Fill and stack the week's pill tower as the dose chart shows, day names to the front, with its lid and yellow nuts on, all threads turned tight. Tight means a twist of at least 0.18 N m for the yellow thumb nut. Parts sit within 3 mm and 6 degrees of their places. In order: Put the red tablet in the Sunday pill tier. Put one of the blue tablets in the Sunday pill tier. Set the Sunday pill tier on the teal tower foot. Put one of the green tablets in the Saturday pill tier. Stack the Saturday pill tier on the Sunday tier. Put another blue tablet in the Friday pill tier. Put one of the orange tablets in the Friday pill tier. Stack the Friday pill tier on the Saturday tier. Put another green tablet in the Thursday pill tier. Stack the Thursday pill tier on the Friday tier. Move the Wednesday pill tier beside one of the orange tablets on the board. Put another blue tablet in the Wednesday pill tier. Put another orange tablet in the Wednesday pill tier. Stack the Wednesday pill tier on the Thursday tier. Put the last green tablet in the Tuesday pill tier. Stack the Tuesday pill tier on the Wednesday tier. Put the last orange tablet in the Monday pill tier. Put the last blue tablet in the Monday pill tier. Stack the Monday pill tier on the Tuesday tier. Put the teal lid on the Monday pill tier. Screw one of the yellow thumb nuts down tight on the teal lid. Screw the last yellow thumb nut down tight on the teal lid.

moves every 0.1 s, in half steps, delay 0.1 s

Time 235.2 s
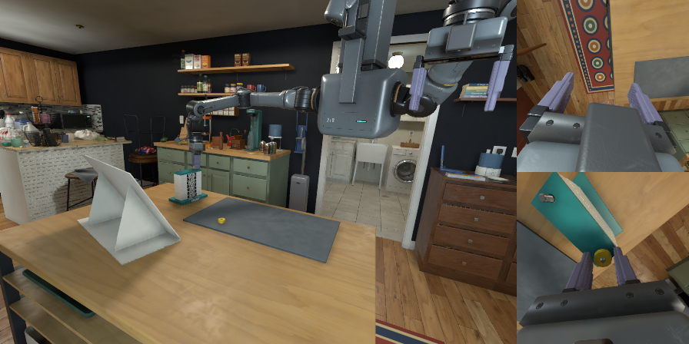C514 R420574550500600500434500575037e476482591 L583499361500600500427500568094e640429409

R500500500500388500500
R500498500500388500500
R500500500500392500500
R500500500500408500500
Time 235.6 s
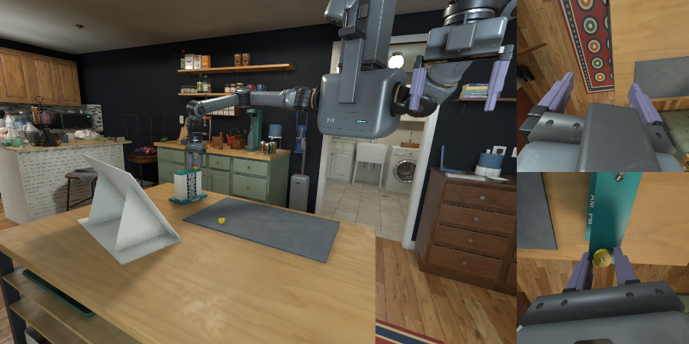C514 R420574550500600500400500499037e476481590 L583499361500600500427500568094e640429409

R500500500500430500500
R500500500500462500500
R500500500500488500500
hold
